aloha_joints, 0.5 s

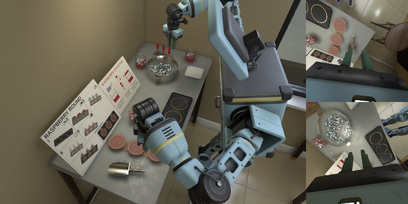R joints -2 133 20 112 -50 76 157, 379 -350 1197, 0 1 -100, -80 60 1, 24. L joints 123 62 -89 107 105 -105 48, 415 332 1183, 0 0 -100, -1 100 0, 27. Torso joints 496. Base. Camera 324 819 1970, 9 -67 -74, -99 -15 1
[2.151, 1.077, -1.555, 1.872, 1.839, -1.829, 0.839, 0.25, -0.027, 2.327, 0.354, 1.959, -0.867, 1.328, 2.745, 0.22, 0.496, 0.000, 0.000, 0.000]

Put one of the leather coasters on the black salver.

[2.153, 1.077, -1.554, 1.872, 1.840, -1.830, 0.840, 0.25, -0.164, 2.427, 0.404, 1.851, -0.825, 1.256, 2.868, 0.22, 0.496, 0.000, 0.000, 0.000]
